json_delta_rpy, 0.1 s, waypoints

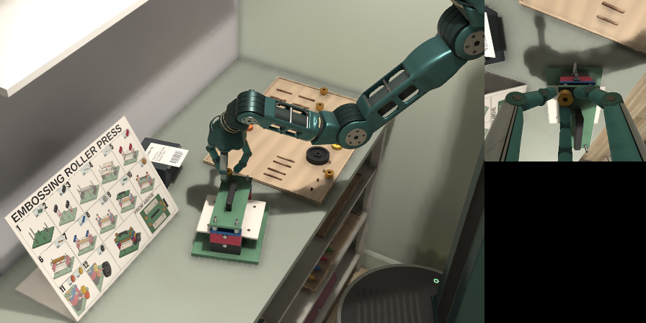R 614 94 141, 0 0 -100, -83 56 0, 34, tips 0 -25 152, 22 13 152, -22 13 152. Base. Camera 451 1415 1303, 7 -76 -65, -99 -10 1

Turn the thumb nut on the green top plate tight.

{"arm": {"position": {"x": 5.6, "y": 4.6, "z": 2.0}, "rotation": {"roll": -0.2, "pitch": 0.5, "yaw": 0.2}, "thumb": {"thumb_x": 0.0, "thumb_y": -0.1, "thumb_z": 0.0}, "index": {"index_x": 0.0, "index_y": 0.3, "index_z": 0.0}, "middle": {"middle_x": -0.3, "middle_y": 0.0, "middle_z": 0.0}}}
